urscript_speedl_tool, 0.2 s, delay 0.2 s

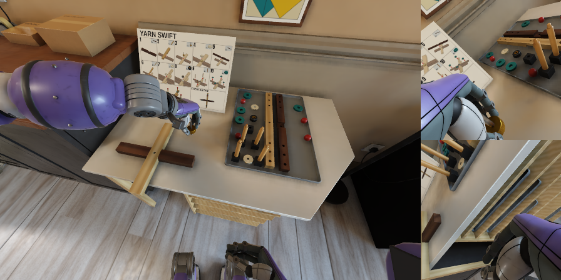R 54 483 -15, -95 14 26, 29 66 69, 4, tips 15 37 124, 21 56 126, 4 57 126, -12 57 122. L -66 387 328, 1 100 1, -53 1 -85, 21, tips 15 -27 124, 23 -64 125, 4 -63 125, -10 -43 56. Base. Head 2 54. Camera 499, 0 81 58, 100 0 0

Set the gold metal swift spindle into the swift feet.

speedl(in_tool([0.000, 0.000, 0.000, 0.00, 0.00, 0.00]), a=5) # right
rq_move(243) # right
set_thumb([0.000, 0.000, 0.000]) # right
set_index([0.000, 0.000, 0.000]) # right
set_middle([0.000, 0.000, 0.000]) # right
set_ring([0.000, 0.000, 0.000]) # right
speedl(in_tool([-0.157, 0.154, 0.031, 0.01, 0.01, -0.37]), a=5) # left
rq_move(239) # left
set_thumb([0.000, 0.000, 0.000]) # left
set_index([0.000, 0.000, 0.000]) # left
set_middle([0.000, 0.000, 0.000]) # left
set_ring([0.000, 0.000, 0.000]) # left
set_base([0.000, 0.000, 0.00])
set_head([0.00, 0.00])
